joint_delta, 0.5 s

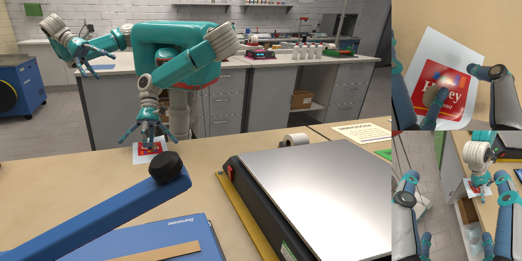R joints 64 36 -32 92 108 -85 71, 445 -48 1130, -22 75 -63, 95 1 -32, 126, tips 0 -73 123, 72 0 123, 0 72 123, -72 0 123. L joints 87 46 -104 106 -129 75 119, 523 231 906, 51 30 -81, 73 35 59, 42, tips 0 28 123, 96 0 108, 0 -27 123, -96 0 108. Torso joints 479. Camera 1039 723 1297, -78 -46 -44, -51 86 0

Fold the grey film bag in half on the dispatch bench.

R500500500499500500500500 L495510499479500481477502t500500500i500500500m500498501r500500500
